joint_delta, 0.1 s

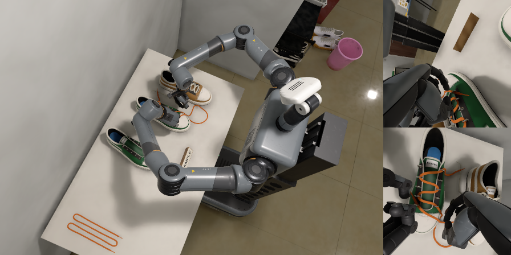R joints 63 54 -67 97 -97 87 -94, 445 -67 103, -58 32 -75, 62 -42 -66, 0, tips 17 39 107, 24 50 109, 6 44 69, -13 41 61. L joints 86 48 -102 83 -42 68 21, 490 19 111, 20 -45 -87, 98 1 22, 4, tips 17 -32 107, 25 -61 109, 6 -44 75, -13 -40 67. Torso joints 657. Base. Camera 324 526 1452, 3 -35 -93, -92 -38 11

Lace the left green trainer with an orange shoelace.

R511529489608380432504500t501502499i500497498m500500500r500501500 L458534529498531501428501t500500500i500500500m500500499r500500500 B500500500
